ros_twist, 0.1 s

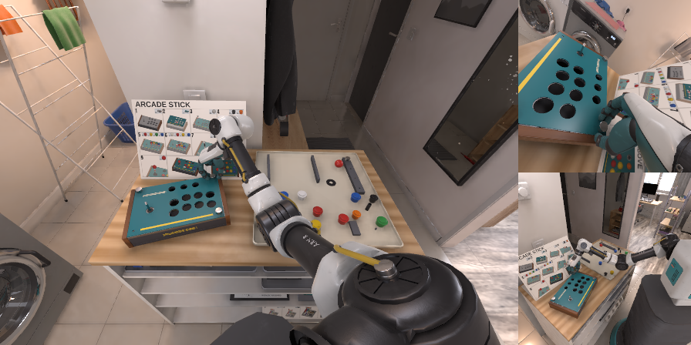R 600 -268 74, -1 -1 -100, 66 75 -1, 23, tips 15 28 124, 24 66 125, 7 66 126, -10 40 64, -22 39 58. Base. Head -38 42. Camera 71 -56 611, 57 -45 -69, -61 -79 1

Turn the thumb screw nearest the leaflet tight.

twist: {linear: {x: 0.004, y: 0.000, z: -0.002}, angular: {x: 0.00, y: -0.02, z: 1.09}}
gripper: {position: 0.017}
thumb: {thumb_x: 0.000, thumb_y: 0.017, thumb_z: -0.001}
index: {index_x: 0.000, index_y: -0.020, index_z: 0.001}
middle: {middle_x: 0.000, middle_y: 0.000, middle_z: 0.000}
ring: {ring_x: 0.000, ring_y: 0.000, ring_z: 0.000}
little: {little_x: 0.000, little_y: 0.000, little_z: 0.000}
cmd_vel: {linear: {x: 0.000, y: 0.000}, angular: {z: 0.00}}
head: {pan: 0.00, tilt: 0.00}
